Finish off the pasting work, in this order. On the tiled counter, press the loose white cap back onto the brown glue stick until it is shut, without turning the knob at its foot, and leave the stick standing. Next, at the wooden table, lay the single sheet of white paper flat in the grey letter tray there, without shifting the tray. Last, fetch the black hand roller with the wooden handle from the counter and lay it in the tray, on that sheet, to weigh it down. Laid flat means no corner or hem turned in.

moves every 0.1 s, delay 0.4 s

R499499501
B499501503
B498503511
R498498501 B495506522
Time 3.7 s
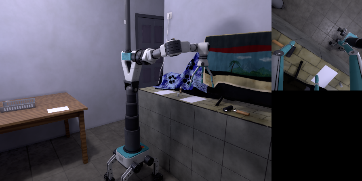C513 R631576603500600500436500577175t500404700i583548700m417548700e559502545

B493510533
B490513543
B488516553
B486518561
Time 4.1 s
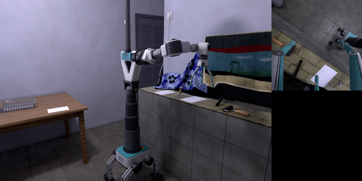C513 R632576606500600500435500576175t500404700i583548700m417548700e560502546

B485520568
B483520573
B482521577
B481522580
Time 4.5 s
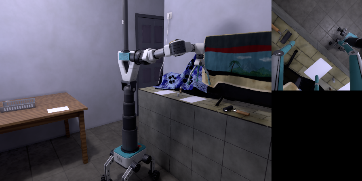C513 R631576628500600500425500566175t500404700i583548700m417548700e568502557

B481523580
B481523579
B482522577
B483521573
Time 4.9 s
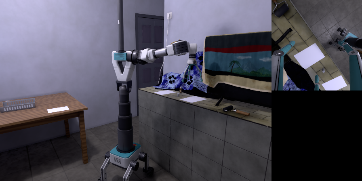C513 R625575663500600500412500548175t500404700i583548700m417548700e578502579

B485519568
B487517561
B488515552
B490512543
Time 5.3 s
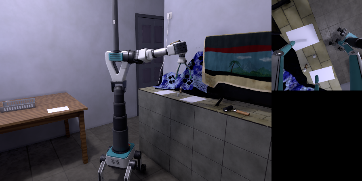C513 R609575697500600500404500526175t500404700i583548700m417548700e584502606

B493509533
B495506522
B498504510
hold
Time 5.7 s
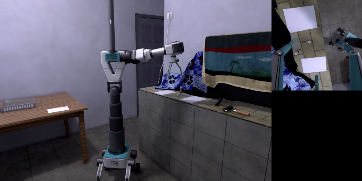C513 R593576720500600500400500509175t500404700i583548700m417548700e584502627

hold
hold
hold
hold
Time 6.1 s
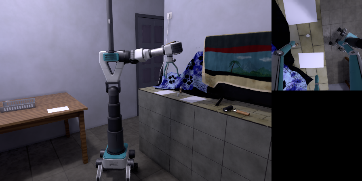C513 R587576727500600500400500504175t500404700i583548700m417548700e583502635

R500501499t500504500i497498500m503498500
R503503498t500509500i492495500m508495500
R507507497t500512500i490494500m510494500
R509509496500501500500t500511500i490495500m510495500
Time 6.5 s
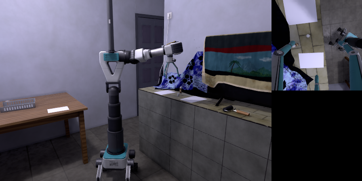C513 R588576727500600500400500504175t500404700i583548700m417548700e583502634

R511512496t500511500i490495500m510495500
R513514495t500511500i490495500m510495500
R515516494t500511500i491494500m509494500
R517518494500501500500t500511500i491494500m509494500
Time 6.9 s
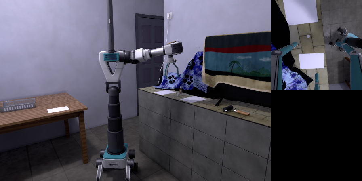C513 R590578726500600500400500504154t500417700i572542700m428542700e582502634

R519519494t500511500i491494500m509494500
R520521493t500511500i490495500m510495500
R520522493500501499500t500511500i490495500m510495500
R519522493t500511500i490494500m510494500
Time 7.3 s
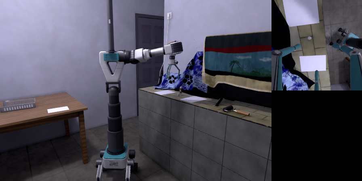C513 R594583725499600500400500505126t500431700i560535700m440535700e582501634

R517523494500502499500t500511500i490494500m510494500
R516524494t500512500i490494500m510494500
R514525495t500512500i490494500m510494500
R513524495t500512500i490494500m510494500
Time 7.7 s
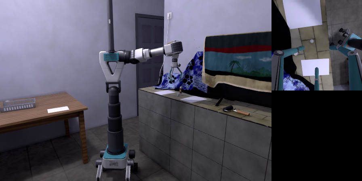C513 R601590723500600500400500506098t500445700i548528700m452528700e582501634

R510522496501501500500t500512500i489494500m511494500
R508521497t500505500i491495500m509495500
R506518498t500505500i495497500m505497500
R504516498t500504499i497498499m503498499
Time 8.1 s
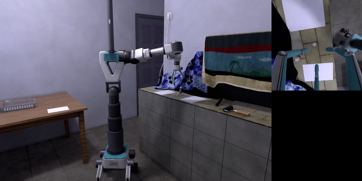C513 R606598721500600500400500507068t500461700i536520700m464520700e583501635

R503512498t500510498i491495498m509495498
R502509498500501499500t500501500i499499500m501499500
R501505499
hold
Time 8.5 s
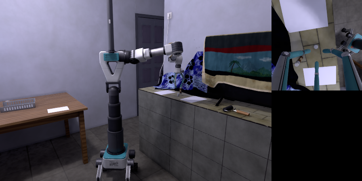C513 R609604721499600500400499508050t500469700i527516700m473516700e583502636

Rt500498500i502501500m498501500
hold
hold
hold
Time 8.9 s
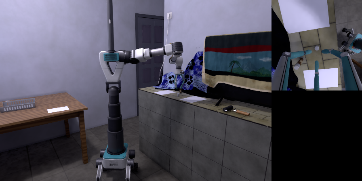C513 R610607721500600500400500509046t500470700i526514700m474514700e584502637

hold
hold
R498498499
R497498499
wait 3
R500508496t500502500i499499500m502499500e502506503
R501519493t500504499i494497499m506497499
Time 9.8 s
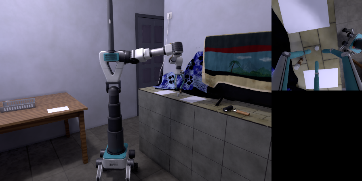C513 R610607721500600500400500509048t500469699i527515699m473515699e583502637

R502531492t500501500i499500500m501500500
R502538493
R500537495500499500500
R499531497
R499519498
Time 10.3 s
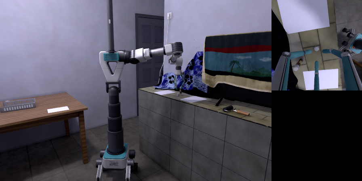C513 R610609720500600500400500509044t500471699i525514699m475514699e584503637

hold
hold
hold
hold
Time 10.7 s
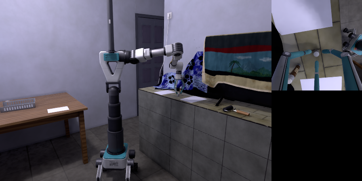C513 R610622718500600500400500508045t500471699i525515699m475515699e585505640

R499501500t500502500i498499500m502499500
R499503501t500505500i496498500m504498500
R500504501
R500503501t500505500i496498500m504498500
R500502500t500504499i495497499m505497499
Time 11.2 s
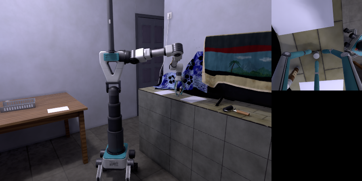C513 R610623718500600500400500508045t500471699i525515699m475515699e585505641

Rt500511497i486492496m514492496
Rt500501500i498499500m502499500
Rt500497501i503502501m497502501
Rt500495502i506503502m494503502
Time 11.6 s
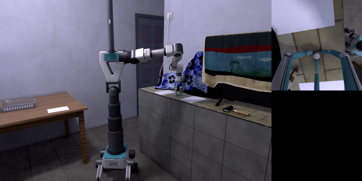C513 R611625718500600500400500508036t500476699i521513699m479513699e585506641

hold
Rt500502500i499499500m501499500
Rt500505500i496498500m504498500
Rt500505500
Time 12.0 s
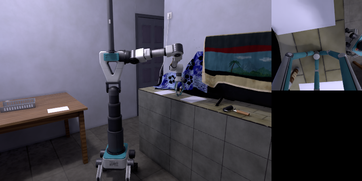C513 R611625718500600500400500508029t500479699i518510699m483510699e585506642

Rt500505500i496498500m504498500
Rt500505500i496498500m504498500
Rt500505500i496497500m504497500
Rt500503499i497498499m503498499
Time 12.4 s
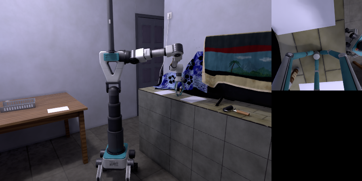C513 R611625718500600500400500508025t500482700i516510699m484510699e585506642

Rt500508497i489493496m511493496
Rt500514494i482489492m519489492
Rt500516494i479488491m521488491
Ri480488491
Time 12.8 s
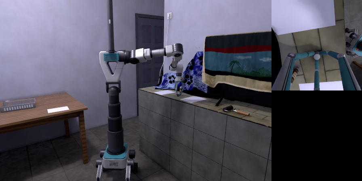C513 R611625718500600500400500508021t500484700i515509700m485509700e585506642

hold
hold
R498488499
R498477499
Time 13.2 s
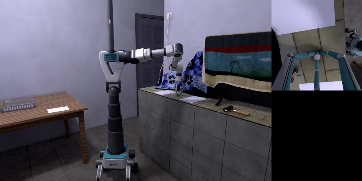C513 R611625718500600500400500508018t500486699i513509699m486508699e585506642

R499461500
R499449501e495494486
R503442509e497498491
R508441518
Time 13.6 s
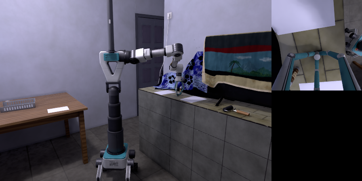C513 R611624718500600500400500508018t500486699i513509699m486508699e585506641

R515453533
R521467546
R524482552
R524492552
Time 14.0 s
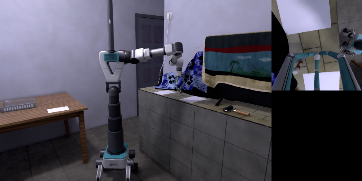C513 R611609720500600500400500508018t500486699i513509699m486508699e584503637

R519501542
R514506530
R507508516
R503507507
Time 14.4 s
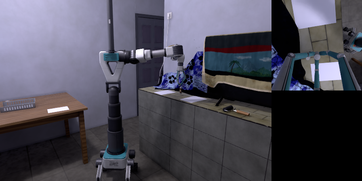C513 R619599735500600500400500508018t500486699i513509699m486508699e587510649

R500505501
R499504500t500514495m521488490
hold
hold
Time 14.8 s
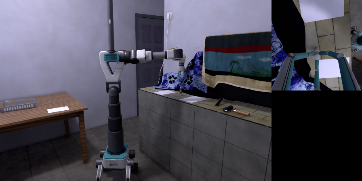C513 R623601743500600500400500508018t500486699i513509699m486508699e589515657

Rm521489491
hold
hold
R499499498
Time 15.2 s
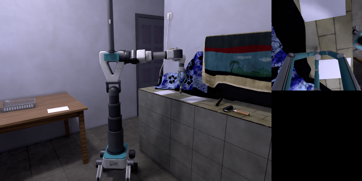C513 R623603744500600500400500508018t500486699i514508699m487508699e589515658

R500500498
R500502497
R500503498
R499504498
R499505499
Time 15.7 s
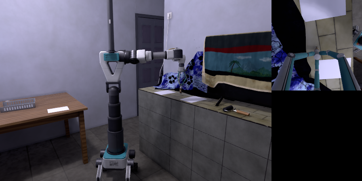C513 R623603744500600500400500508018t500486699i514508699m487508699e589515658

R499506499
R499506499
R499506499i479489491m520488492
R499505499
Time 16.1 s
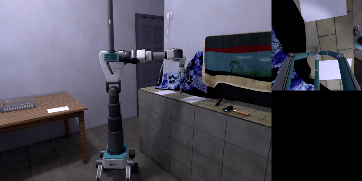C513 R623604743500600500400500508018t500486699i514508699m487508699e589515658

R499505499
R499498499
hold
hold
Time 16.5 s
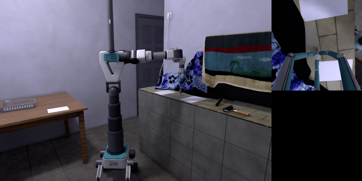C513 R623606743500600500400500508018t500486699i514508699m487508699e589516658

hold
hold
hold
R498499499t500515495i478487490m522488491
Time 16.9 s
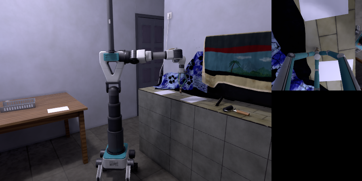C513 R623606744500600500400500508018t500486699i513508699m487508699e589516659

R498501499t500516494i476487489m523487490
R498502499t500517494
R499504498
R499505498
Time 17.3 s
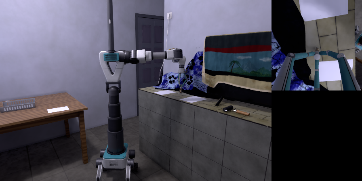C513 R623606743500600500400500508018t500486699i513508699m487508699e589516659

R499506498
R499507499
R498508499
R498509499
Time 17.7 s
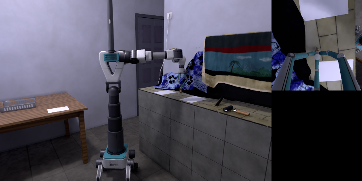C513 R623607744500600500400500508017t500486698i513508699m487508698e589516659

R498510499
R499505499
R498506499
R499507499
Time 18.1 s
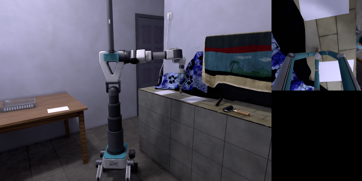C513 R623608743500600500400500508017t500486699i513508699m487508698e589516659

R499507499
R500499500500500500500i478486490
R499499499
hold
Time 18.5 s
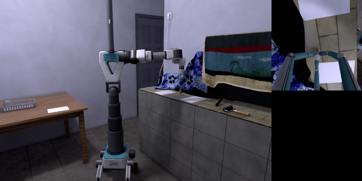C513 R623609743500600500400500508017t500486698i512509698m486508698e589516659

hold
hold
hold
Rt500515495i479486491m523488491
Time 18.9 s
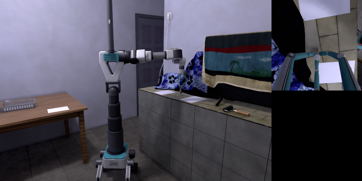C513 R624609743500600500400500508017t500486698i512509698m486508698e589516659

R498500499t500507498i490493496m511494496
R498499499t500499500i500500501m500500501
R498498499i501501500m499501500
R498497499t500499500i501501500m499501500
R498494499t500498500i501501500m499501500
R498489499t500497500i502501500m498501500
R498484499500500500500t500493500i506502500m495503500
